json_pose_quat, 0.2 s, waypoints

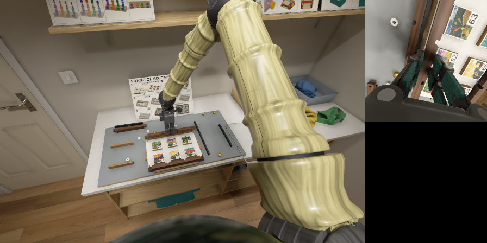R 755 -228 947, -1 0 -100, -98 18 1, 20. Base. Head -24 44. Camera 125 -34 1651, 66 -29 -70, -41 -91 0
{"arm": {"position": [0.755, -0.228, 0.947], "rotation": [0.002, 0.641, -0.768, -0.003], "gripper": 0.020}, "base": [0.000, 0.000, 0.000], "head": [-0.418, 0.771]}

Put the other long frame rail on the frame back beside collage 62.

{"arm": {"position": [0.755, -0.229, 0.934], "rotation": [0.002, 0.641, -0.767, -0.003], "gripper": 0.000}, "head": [-0.416, 0.771]}
